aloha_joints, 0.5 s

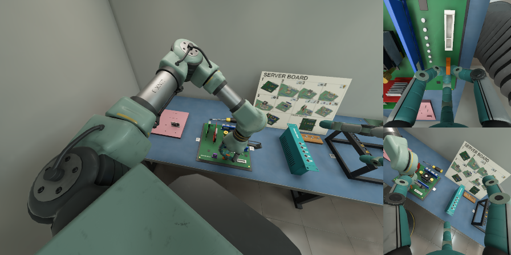R joints 78 47 -36 136 -133 107 -77, 456 -132 372, 60 54 -60, 60 -79 -11, 142, tips 0 -82 147, 71 41 147, -71 41 147. L joints 101 20 -121 110 118 -82 166, 420 107 53, -7 15 -99, -55 -83 -9, 0, tips 0 13 145, 6 -4 145, -4 -2 145. Torso joints 365. Base. Head 38 48. Camera 89 46 578, 52 41 -75, 61 -79 0
[1.770, 0.342, -2.115, 1.922, 2.064, -1.435, 2.896, 0.00, 0.000, 0.013, 0.145, 0.006, -0.004, 0.145, -0.004, -0.002, 0.145, 1.359, 0.824, -0.621, 2.366, -2.327, 1.860, -1.335, 1.00, 0.000, -0.082, 0.147, 0.071, 0.041, 0.147, -0.071, 0.041, 0.147, 0.365, 0.000, 0.000, 0.000, 0.659, 0.841]

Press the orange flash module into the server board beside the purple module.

[1.725, 0.526, -2.061, 2.085, 1.804, -1.292, 2.926, 0.23, 0.000, -0.014, 0.126, -0.028, 0.017, 0.111, 0.026, 0.016, 0.114, 1.358, 0.824, -0.622, 2.365, -2.327, 1.859, -1.337, 1.00, 0.000, -0.082, 0.147, 0.071, 0.041, 0.147, -0.071, 0.041, 0.147, 0.365, 0.000, 0.000, 0.000, 0.659, 0.840]
